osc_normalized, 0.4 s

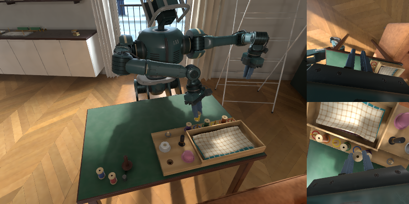R 476 64 117, 25 16 -96, 54 -84 0, 25. L 320 424 184, 1 1 -100, 100 1 1, 16. Base. Camera 1037 -274 666, -78 16 -61, 23 97 -3

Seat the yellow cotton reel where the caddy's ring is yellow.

[-0.007, 0.470, -0.012, 0.000, -0.001, 0.209, 0.59, 0.000, 0.000, 0.000, 0.000, 0.000, 0.000, 0.71, 0.000, 0.000, 0.000]
